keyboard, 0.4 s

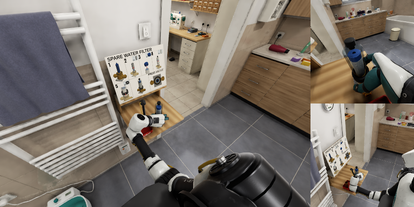R 26 621 526, 2 71 71, 100 0 -2, 73, tips 14 3 124, 24 90 126, 7 92 126, -10 42 60, -22 40 53. Base. Head -35 43. Camera 684, 1 69 72, 100 -1 0

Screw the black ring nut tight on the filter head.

> d1 r11 q6 z23 thumb 0 -14 -1 index 1 11 1 middle 0 15 0 ring 0 -2 3 little 1 -2 4
